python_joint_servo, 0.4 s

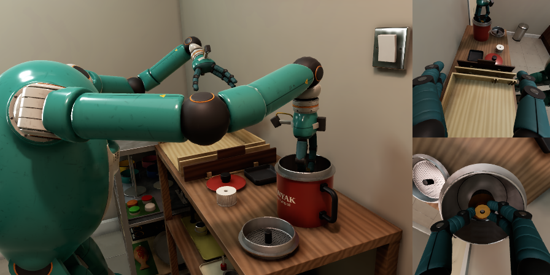R joints 86 52 -55 65 81 -99 -19, 597 -278 126, 0 0 -100, 66 75 0, 18, tips 0 -18 145, 12 18 146, -12 17 146. L joints 59 61 -10 88 -66 88 -135, 520 216 272, 12 -82 -56, -99 -16 2, 126, tips 0 75 145, 12 -74 147, -12 -74 147. Torso joints 466. Camera 188 -981 479, 22 93 -31, 96 -25 -7
right.servo_j([1.501, 0.912, -0.957, 1.135, 1.419, -1.727, -0.332])
right.gripper.move(0.018)
right.move_thumb(0.000, -0.018, 0.145)
right.move_index(0.012, 0.018, 0.146)
right.move_middle(-0.012, 0.017, 0.146)
left.servo_j([1.025, 1.060, -0.168, 1.529, -1.160, 1.531, -2.356])
left.gripper.move(0.126)
left.move_thumb(0.000, 0.075, 0.145)
left.move_index(0.012, -0.074, 0.147)
left.move_middle(-0.012, -0.074, 0.147)
torso.move(0.466)

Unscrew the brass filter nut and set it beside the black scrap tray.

right.servo_j([1.517, 0.908, -0.997, 1.109, 1.442, -1.709, -1.244])
right.gripper.move(0.003)
right.move_thumb(0.000, 0.001, 0.137)
right.move_index(0.012, 0.003, 0.141)
right.move_middle(-0.012, 0.003, 0.141)
left.servo_j([1.023, 1.057, -0.171, 1.524, -1.161, 1.531, -2.360])
torso.move(0.467)
